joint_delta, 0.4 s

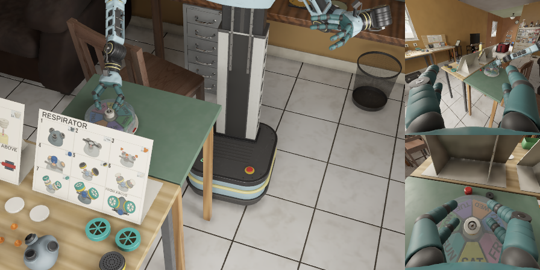R joints -7 64 -28 95 4 -11 148, 507 -392 111, 81 12 -58, 14 -99 0, 50, tips 19 -33 131, 19 33 131, -19 34 131, -19 -33 131. L joints -25 18 67 125 127 -97 33, 289 349 441, 58 -81 -7, -81 -58 -2, 112, tips 19 66 131, 19 -66 131, -19 -66 131, -19 66 131. Torso joints 808. Base. Camera 1819 370 1451, -67 -20 -71, -28 96 0

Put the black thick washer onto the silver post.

R905424293342853190309501t500500500i500500500m500500500r500500500 B500500500
